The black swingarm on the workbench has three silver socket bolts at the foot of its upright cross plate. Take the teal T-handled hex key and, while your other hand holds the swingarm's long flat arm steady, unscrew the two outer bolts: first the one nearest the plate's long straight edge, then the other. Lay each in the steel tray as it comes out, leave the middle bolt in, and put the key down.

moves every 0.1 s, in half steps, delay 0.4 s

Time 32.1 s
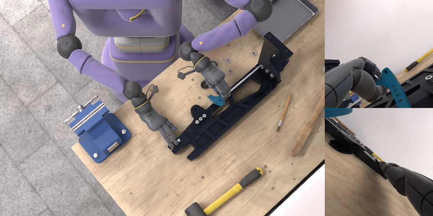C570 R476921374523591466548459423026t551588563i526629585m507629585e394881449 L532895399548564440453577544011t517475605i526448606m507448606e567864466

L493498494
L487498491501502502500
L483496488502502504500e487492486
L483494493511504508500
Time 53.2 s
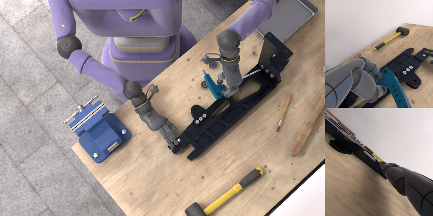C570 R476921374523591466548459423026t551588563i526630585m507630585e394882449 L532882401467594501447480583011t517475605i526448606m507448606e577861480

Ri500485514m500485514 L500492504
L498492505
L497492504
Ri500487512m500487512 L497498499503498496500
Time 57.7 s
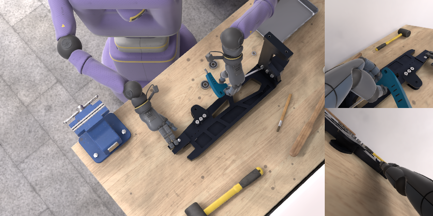C570 R476921374523591466549459423027t551588563i526631583m507631583e394882449 L533881402466594501447480582011t517475605i526448606m507448606e577862481

L497510493507496492500
Ri499486514m499486514 L495520489509494487500
L495526489513494485500
Ri499487513m499487513 L498530490513494485500e484494475
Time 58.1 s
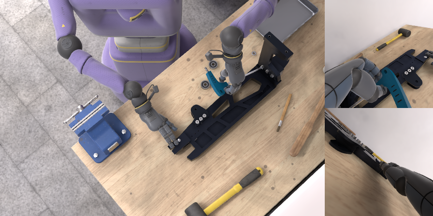C570 R476921374522591466549459423026t551588563i526630584m507630584e394882449 L533881402467594502447480582011t517475605i526448606m507448606e577861480

L498528492511494486500e485494478
L495524498507500486500e487496482
L492520506505504487500e493502490
hold
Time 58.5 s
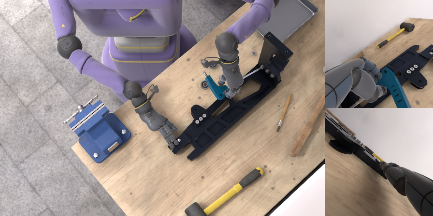C570 R476921374523591466549459423026t551588563i526630584m507630584e394882449 L533887400477597509441479578011t517475605i526448606m507448606e573860474

Ri499487513 L497502504501502497500
Rm499487513
hold
L499500503498500496500
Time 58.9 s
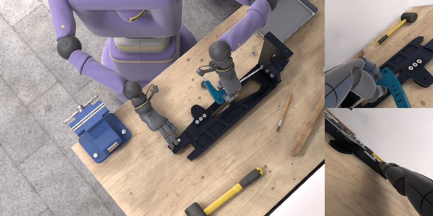C570 R476921374523591466549459423026t551588563i526630584m507630584e394882449 L532891400485598512440481578011t517475605i526448606m507448606e572860472

L495506504490500487500
L493512508476498478500
L494510507460494466500
L498508505446490457500
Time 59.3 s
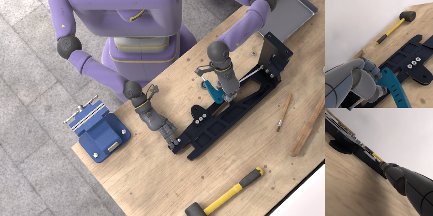C570 R476921374523591466549459423026t551588563i526630585m507630585e394882449 L532891400486598512441482578011t517475605i526448606m507448606e572860472

L500508504439488451500
L499508503437490452500
L499508503440490453500e484522475
L499508503446492457500e483520473
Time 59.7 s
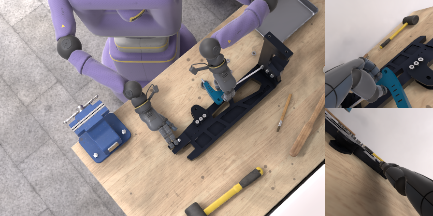C570 R476921374523591466549459423026t551588563i526630585m507630585e394882449 L532893400505599490438511577011t517475605i526448606m507448606e573862473

L499506503460494466500
L496504502474496477500
L489500492492498493500
Rm499487512 L482496486508500507500
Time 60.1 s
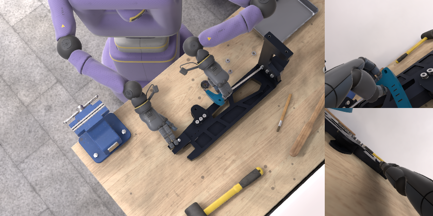C570 R476921374523591466549459423026t551588563i526630585m507630585e394882449 L533895400539578451446562556011t517475605i526448606m507448606e570867469

Ri499487512m499487512 L482486491522506523500
Ri499487512m499487512 L487474502533512537500
Ri499487512m499487512 L497466508542516551500
L502460510547520557500e536470552
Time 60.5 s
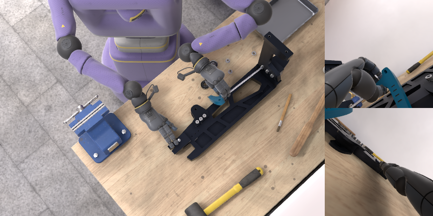C570 R476921374523591466549459423026t551588563i526630585m507630585e394882449 L532896398548565441453576545011t517475605i526448606m507448606e567869465

Rm499487512 L509458509549522561500e530472550
L514456507551522565500
Ri499487513m499487513 L517462503548520559500
Ri499487513m499487513 L515470504536516547500
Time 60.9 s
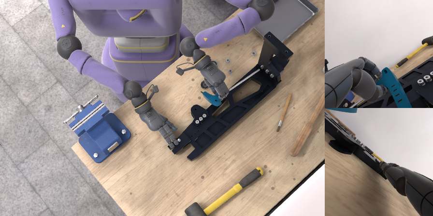C570 R476921374523591466549459423026t551588563i526629585m507629585e394882449 L529892399521589459440545566011t517475605i526448606m507448606e573864473

Ri499487513m499487513 L511482504524510531500
Ri499487513m499487513 L506490504511504515500
Ri499487513 L504496505
L503498505
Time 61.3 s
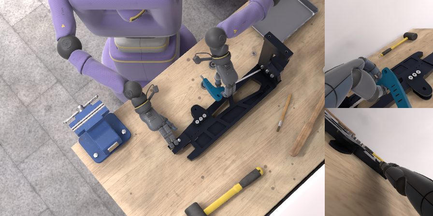C570 R476921374523591466549459423026t551588563i526630585m507630585e394882449 L531883401472596495444488582011t517475605i526448606m507448606e577861480

Ri499488512m499488512 L500496504
Ri499488512 L500492504
Ri499488511m499488511 L500492504
Ri499489511m499489511 L500492504502500499500t504463481
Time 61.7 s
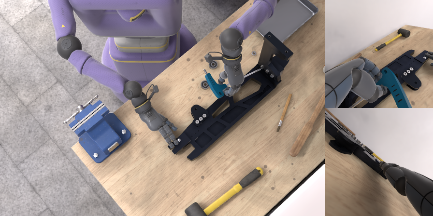C570 R476921374523591466549459423026t551588563i526630585m507630585e394882449 L533882402466594501447480582011t517475605i526448606m507448606e577861481

Ri499488512m499488511 L496496502503500496500
Ri499488512m499488512 L496502497504498494500
Rm499488512 L497512493506496490500
L498522490510494489500
